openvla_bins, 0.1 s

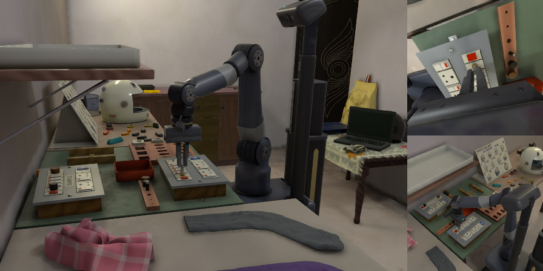R -69 87 1203, -1 97 24, -96 5 -27, 9. Base. Camera 462, 1 -97 -25

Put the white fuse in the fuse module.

128 129 128 128 128 128 15 128 128 128
